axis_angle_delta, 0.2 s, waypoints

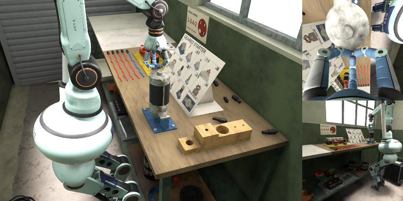R 264 12 1024, 0 0 -100, -76 65 0, 7, tips 0 -12 133, 10 6 133, -10 6 133. Base. Camera -69 -933 1509, 26 79 -55, 95 -31 0

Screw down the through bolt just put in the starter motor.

position: 0.0 0.0 -0.1; rotation: 0.04 -0.13 0.99 0.6; gripper: 0.0; thumb: 0.0 0.5 0.0; index: -0.5 -0.3 0.0; middle: 0.5 -0.3 0.0
base: 0.0 0.0 0.0
